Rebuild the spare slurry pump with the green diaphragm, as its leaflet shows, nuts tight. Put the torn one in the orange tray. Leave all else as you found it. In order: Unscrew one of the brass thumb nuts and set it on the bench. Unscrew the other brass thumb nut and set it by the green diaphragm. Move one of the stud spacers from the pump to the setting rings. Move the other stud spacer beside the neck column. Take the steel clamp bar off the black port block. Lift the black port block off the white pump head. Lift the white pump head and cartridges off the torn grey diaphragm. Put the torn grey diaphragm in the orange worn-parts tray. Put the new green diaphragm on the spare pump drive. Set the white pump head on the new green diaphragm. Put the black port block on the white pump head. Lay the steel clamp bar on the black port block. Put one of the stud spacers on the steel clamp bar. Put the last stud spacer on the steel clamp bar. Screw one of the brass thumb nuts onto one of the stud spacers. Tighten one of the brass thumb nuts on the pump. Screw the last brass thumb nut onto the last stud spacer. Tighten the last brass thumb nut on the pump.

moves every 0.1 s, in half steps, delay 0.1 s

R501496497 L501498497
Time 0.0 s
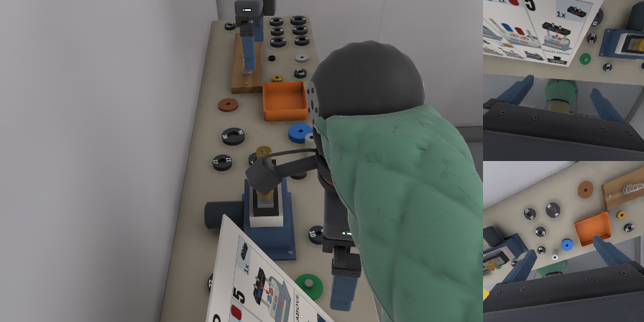C543 R498606453500600500516500599110e614571502 L521603324500600500516500599110e547568203

R502492493500510500500 L504498492
R502486487500524500493 L509498482
R504486475500550500500 L515498463
R504490465500578500488e481482481 L520496442
R504496458500594500500e482476479 L527496425
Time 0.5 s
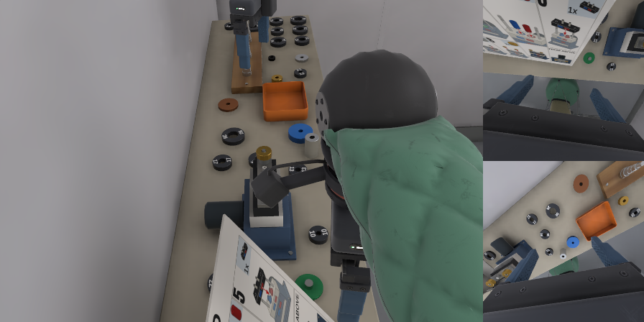C543 R498604450500600500543500590098e613569501 L523603319500600500516500599110e549569199

R504498456500598500495e479478478 L529498413
R504504456500600500500e477480478 L530498411
R502506457500602500495e477478476 L531496408
R502504459500600500500e479478476 L531496415
R502504459500598500495e478478474 L527498425
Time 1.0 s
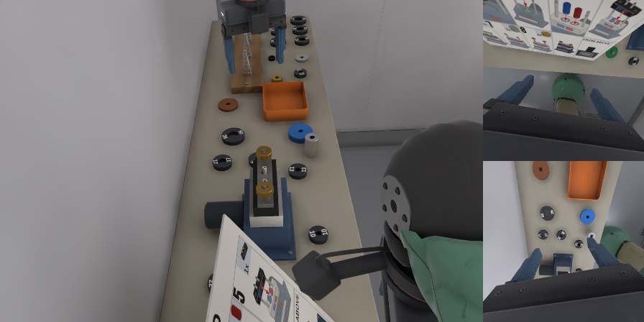C543 R499606438500600500598500518088e611562497 L530603296500600500516500599110e563575179

R502504459500600500500e480474473 L521498444
R504506456500602500495e480474473 L515498463
R502506459500600500500e479472471 L509498482
R503506461500602500495e480470469
R505504460500600500500e482470468 L502496499
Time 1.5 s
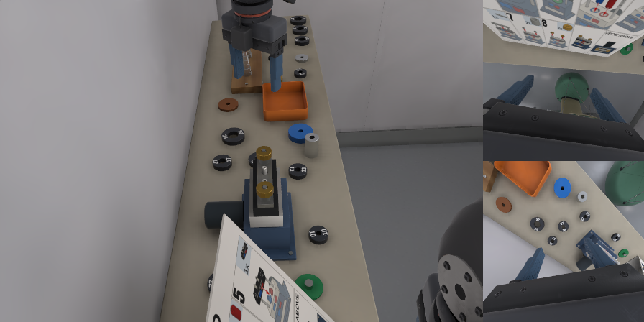C543 R499607428500600500578500438078e609554491 L534603284500600500516500599110e572580169

R505504460500600500495e482470466
R502504459500600500500e480468462 L504496501
R502504459501602502495e482464460
R504504458501600502500e481464458
R505504460500600500495e482462455
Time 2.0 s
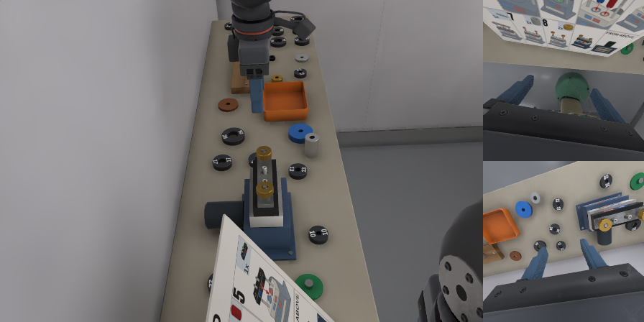C543 R499610415500600500486500401063e607544482 L534603284500600500516500599110e572580169

R503506461500600500500e481462452
R503504461500600500495e481460447
R503504461500598500500e483460445
R503504461500600500495e483458440
R505506460500600500500e484458436
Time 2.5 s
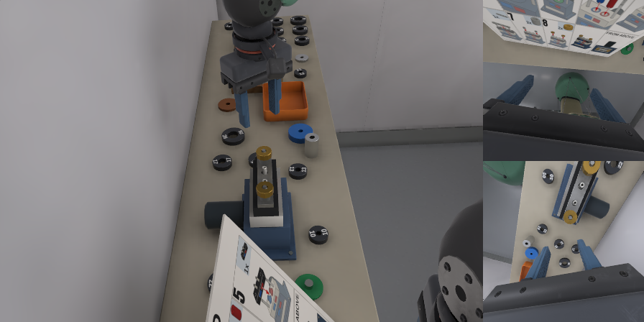C543 R499612404500600500411500454048e606531470 L534603284500600500516500599110e572580169

R505506460500600500495e484458431
R503510461501600502500e485458427
R503514461501598502500e482460424
R505522471500578500500e477482447
R504528486498542501500e469516492
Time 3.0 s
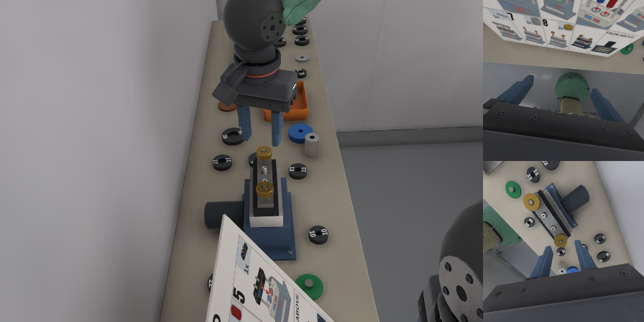C543 R500616393500600501410500543043e605518452 L534603284500600500516500599110e572580169

R503530497498516501500e468534518
R501524504e471536519
R503514503500500500500e474528511
R504502499
hold
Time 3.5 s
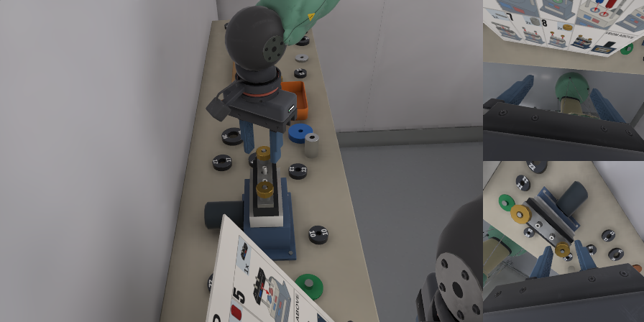C543 R500622392500600500416500554043e602522454 L534603284500600500516500599110e572580169

hold
hold
hold
hold
R504496505 L504494505
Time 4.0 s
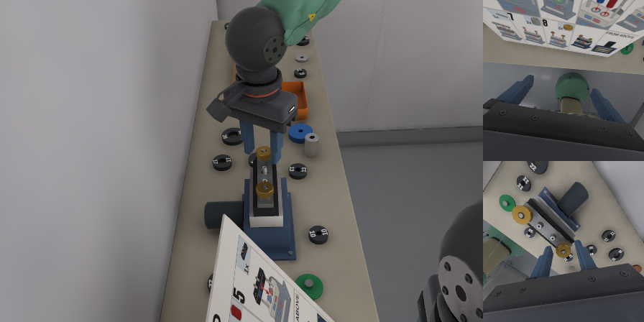C543 R500622391500600500416500554043e602522454 L534603284500600500516500599110e572580169

hold
hold
hold
Re482516504
R501500504
Re481520507
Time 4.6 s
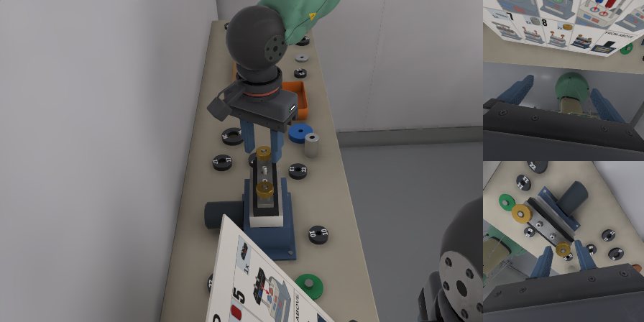C543 R500622392500600500416500554043e602522455 L534603284500600500516500599110e572579169

hold
hold
hold
hold
hold
R503496501
